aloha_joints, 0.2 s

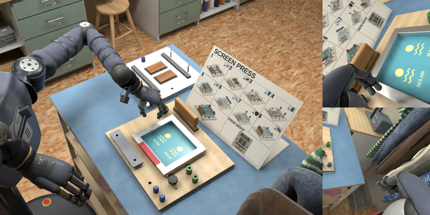R joints 122 58 -68 131 -80 105 -106, 362 -200 1199, 0 0 -100, 100 0 0, 96, tips 15 -12 123, 21 106 124, 4 106 125, -13 107 122, -28 104 102. L joints 72 75 -75 127 52 -72 64, 487 305 941, 1 0 -100, -99 -13 -1, 41, tips 15 -19 124, 24 -75 126, 6 -75 126, -10 -40 66, -22 -39 59. Torso joints 659. Base. Camera 659 -585 1933, -10 68 -72, 99 15 0
[1.260, 1.305, -1.313, 2.220, 0.902, -1.262, 1.122, 0.43, 0.015, -0.019, 0.124, 0.024, -0.075, 0.126, 0.006, -0.075, 0.126, -0.010, -0.040, 0.066, -0.022, -0.039, 0.059, 2.123, 1.020, -1.179, 2.295, -1.398, 1.837, -1.853, 1.00, 0.015, -0.012, 0.123, 0.021, 0.106, 0.124, 0.004, 0.106, 0.125, -0.013, 0.107, 0.122, -0.028, 0.104, 0.102, 0.659, 0.000, 0.000, 0.000]

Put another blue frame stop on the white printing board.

[1.286, 1.123, -1.328, 2.198, 0.853, -1.385, 1.226, 0.43, 0.015, -0.018, 0.124, 0.024, -0.075, 0.126, 0.006, -0.075, 0.126, -0.010, -0.040, 0.066, -0.021, -0.039, 0.059, 2.124, 1.020, -1.178, 2.292, -1.397, 1.837, -1.855, 1.00, 0.015, -0.012, 0.123, 0.021, 0.106, 0.124, 0.004, 0.106, 0.125, -0.013, 0.107, 0.122, -0.028, 0.104, 0.102, 0.659, 0.000, 0.000, 0.000]
